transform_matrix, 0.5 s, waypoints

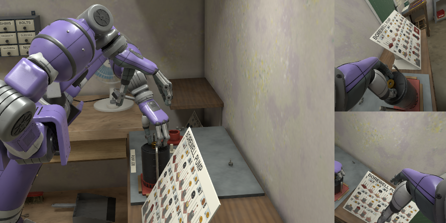R 378 -243 393, 0 0 -100, 100 0 0, 96, tips 15 -12 123, 21 106 124, 4 106 125, -13 107 122. L 418 16 163, 0 0 -100, -63 78 1, 29, tips 15 -25 124, 24 -68 125, 6 -69 125, -10 -40 66. Base. Camera 344 -1233 707, 9 94 -33, 99 -10 -3
right matrix: 0.001 1.000 0.000 0.378 1.000 -0.001 0.000 -0.243 0.000 0.000 -1.000 0.393; gripper: 0.096; thumb: 0.015 -0.012 0.123; index: 0.021 0.106 0.124; middle: 0.004 0.106 0.125; ring: -0.013 0.107 0.122
left matrix: -0.780 -0.625 -0.004 0.418 -0.625 0.780 0.004 0.016 0.000 0.006 -1.000 0.163; gripper: 0.029; thumb: 0.015 -0.025 0.124; index: 0.024 -0.068 0.125; middle: 0.006 -0.069 0.125; ring: -0.010 -0.040 0.066
base: 0.000 0.000 0.000

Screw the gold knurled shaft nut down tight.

right matrix: 0.001 1.000 0.000 0.379 1.000 -0.001 0.001 -0.243 0.001 0.000 -1.000 0.393
left matrix: 0.043 -0.999 -0.001 0.419 -0.999 -0.043 0.005 0.015 -0.005 0.001 -1.000 0.164; gripper: 0.028; thumb: 0.015 -0.026 0.124; index: 0.024 -0.069 0.125; ring: -0.010 -0.041 0.065
